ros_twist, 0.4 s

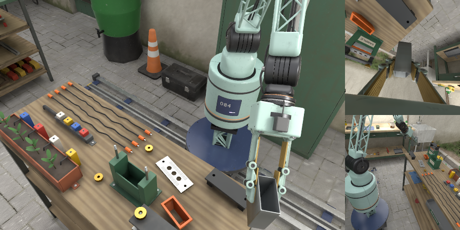R 821 157 1037, 75 6 -66, -17 98 -10, 48. Base. Camera 1239 35 1695, -67 -21 -71, -30 95 0

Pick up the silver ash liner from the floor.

twist: {linear: {x: 0.043, y: -0.183, z: -0.120}, angular: {x: 0.25, y: 0.01, z: -0.20}}
gripper: {position: 0.034}
cmd_vel: {linear: {x: 0.000, y: 0.000}, angular: {z: 0.000}}
